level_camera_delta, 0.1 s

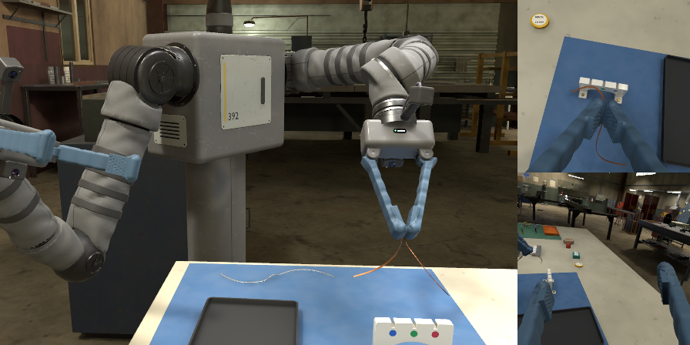R -192 102 537, 89 7 -44, -40 -34 -85, 124. L 200 213 615, -4 79 -62, -100 0 6, 0. Camera 1230, 0 21 98, 100 0 0

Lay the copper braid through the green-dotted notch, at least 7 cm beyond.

R500500500 L498503463
